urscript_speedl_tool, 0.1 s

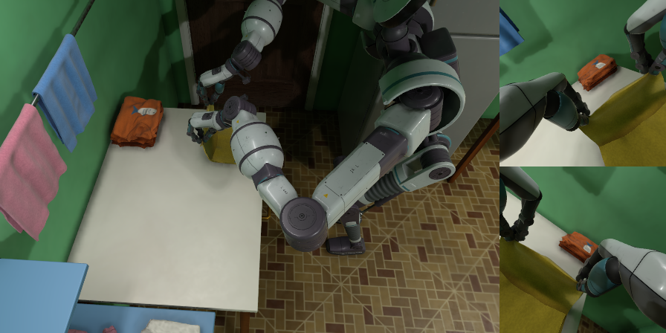R -152 1059 1100, -19 98 -4, -98 -19 -6, 0, tips 22 47 154, 30 64 155, 6 63 154. L -164 1058 902, -17 98 6, 96 18 -20, 0, tips 21 -46 154, 31 -62 155, 6 -63 154. Base. Camera 1963, 1 81 59, 100 -1 0

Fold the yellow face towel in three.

speedl(in_tool([0.013, -0.075, -0.031, -0.13, -0.01, 0.00]), a=5) # right
rq_move(255) # right
set_thumb([0.000, 0.000, 0.000]) # right
set_index([0.000, 0.000, 0.000]) # right
set_middle([0.000, 0.000, 0.000]) # right
speedl(in_tool([0.012, 0.073, -0.037, 0.14, -0.03, 0.09]), a=5) # left
rq_move(255) # left
set_thumb([0.000, 0.000, 0.000]) # left
set_index([0.000, 0.000, 0.000]) # left
set_middle([0.000, 0.000, 0.000]) # left
set_base([0.000, 0.000, 0.00])
